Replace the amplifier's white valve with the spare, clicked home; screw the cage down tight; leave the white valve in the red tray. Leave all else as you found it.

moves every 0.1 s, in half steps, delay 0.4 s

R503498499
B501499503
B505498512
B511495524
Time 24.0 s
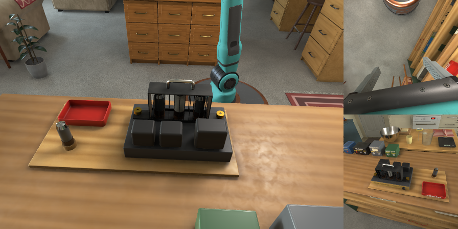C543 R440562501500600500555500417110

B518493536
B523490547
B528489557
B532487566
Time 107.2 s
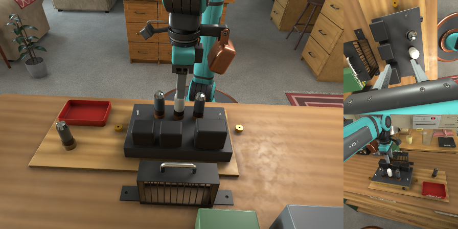C543 R506586373500600499503501600050

hold
hold
R500506502
R500518502
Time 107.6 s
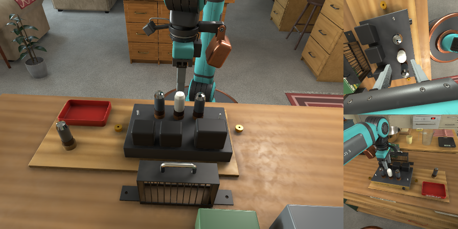C543 R506587382500600499503501600050

R500538502
R500554502
R502566502500500498500
R502572504
R502566502
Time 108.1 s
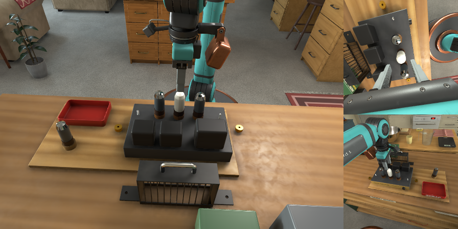C543 R506589382500600500503500600050

R500554502
R500536502
R500522502
hold
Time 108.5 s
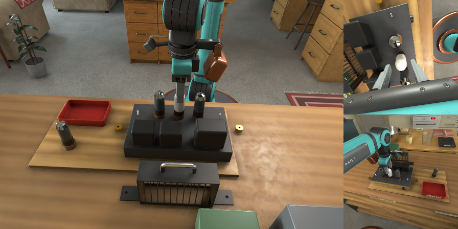C543 R506600382500600500503500600050

hold
hold
R500498502500500500460
R500498502500500500460
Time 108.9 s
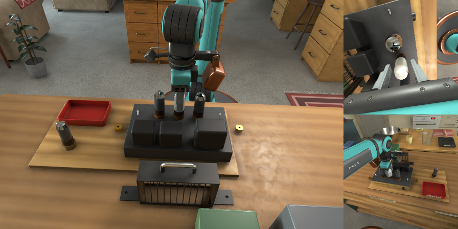C543 R506606382501600500503500600050

R500498502500500500460
hold
hold
hold
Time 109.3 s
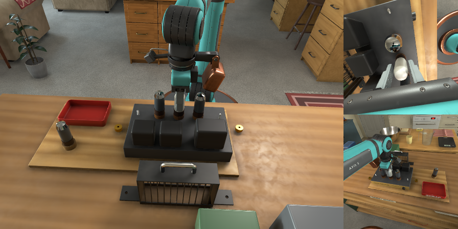C543 R506607382501600500503500600031

R500494502
R500490502
R500484502
R500474502
R500464502
R502454502
R502432502
R500410502
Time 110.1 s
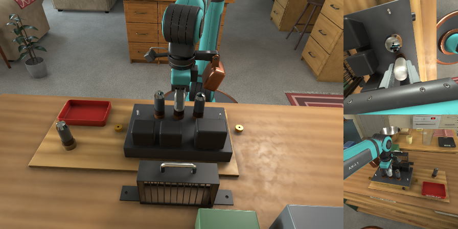C543 R506605382501600500503500600030

R490392502
R478382505
R452394508
R426418512
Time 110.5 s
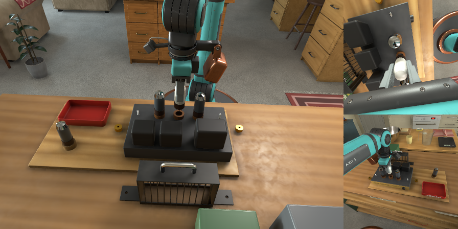C543 R506598382501600500503500600030

R398458515
R377494520
R365528520
R361548523
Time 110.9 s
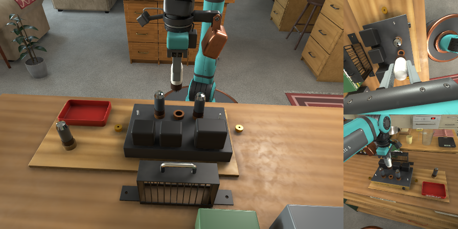C543 R502580383501600500503500600030

R361560523
R361566523
R361570523
R363570523
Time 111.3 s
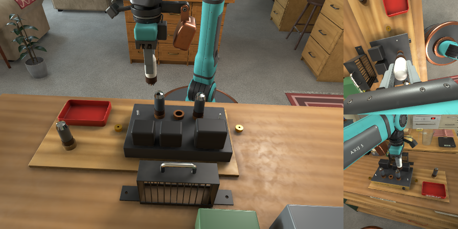C543 R483579385501600500503500600030

R363570521
R365568521
R375564520
R389556518
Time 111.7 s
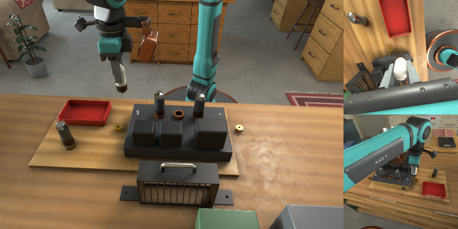C543 R460590388501600500503500600030

R414544515
R440530510
R468516507
hold
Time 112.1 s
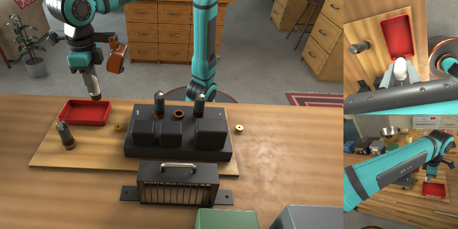C543 R439601391501600500504500600030

hold
hold
R502498500
hold
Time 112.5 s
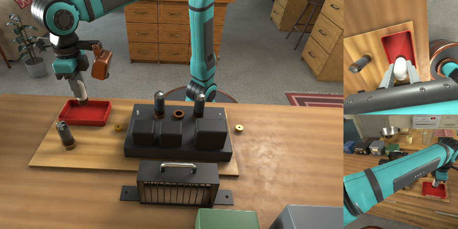C543 R429606393501600500504500600030

R504498500
hold
R504498500
R504496500
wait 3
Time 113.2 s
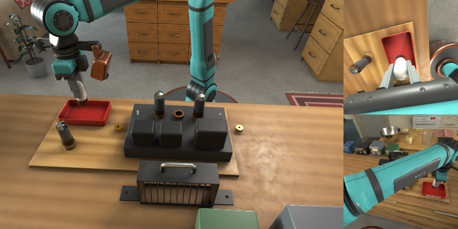C543 R429606393501600500503500600030

R502506502
R502518502
R502536502
R502548502500500502500
R502548502
R502542500
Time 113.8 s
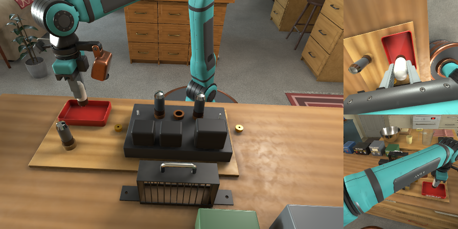C543 R429607393501600500503500600030

R504528500
R502518502
R502508502
R502502502500500500520
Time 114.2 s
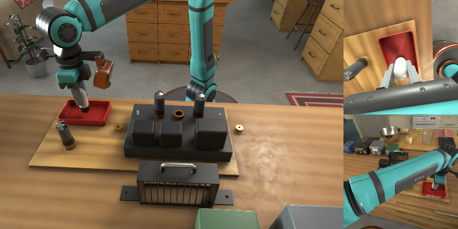C543 R429614393500600500503500600030

hold
hold
hold
hold
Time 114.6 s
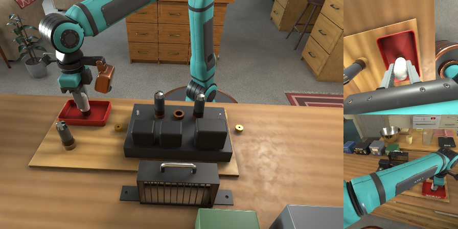C543 R429617393500600500503500600030

hold
hold
R502496502
hold
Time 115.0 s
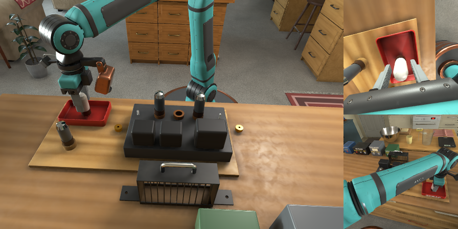C543 R429618393500600500503500600050

R502496504
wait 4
R502484500
R502468500
R502440502
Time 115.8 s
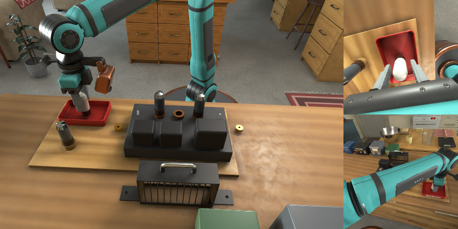C543 R429618393500600500503500600050

R502414500
R502390494
R499380480
R497394458
R494422432
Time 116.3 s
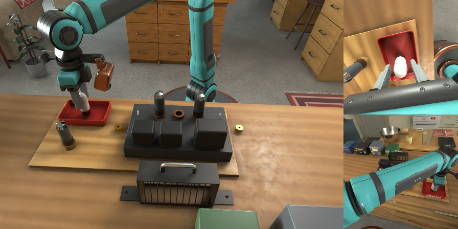C543 R429614393500600500503500600050

R489464402
R488498382
R488522378
R488532388
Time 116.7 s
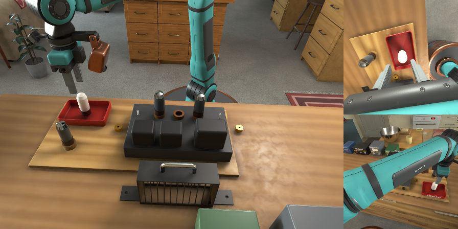C543 R429597390500600500503500600050

R491528414
R494520440
R499510468
R502502486
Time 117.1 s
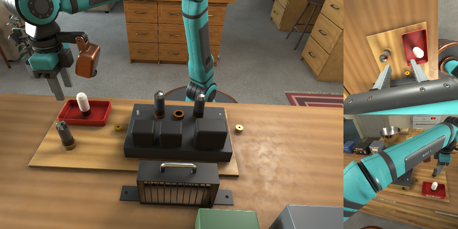C543 R427593373500600501504499600050

hold
hold
hold
R502506500
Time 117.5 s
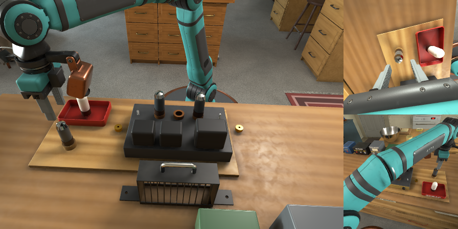C543 R425598361500600501503499600050

R502516500
R502536498
R502554498
R502568498
R502572500
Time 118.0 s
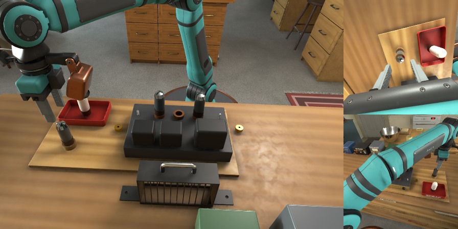C543 R425598361500600500503500600050

R502564500
R502552502
R502536502
R502522502
